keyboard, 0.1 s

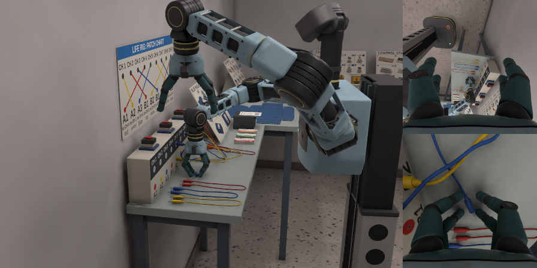R -24 622 1535, 1 100 1, 99 -1 -13, 20, tips 19 -18 131, 19 18 131, -19 18 131, -19 -19 131. L -35 234 1028, 1 98 21, -100 0 4, 112, tips 19 66 131, 19 -66 131, -19 -66 131, -19 66 131. Base. Camera 638, 0 29 96, 100 1 0

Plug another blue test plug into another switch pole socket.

R> f1 s3
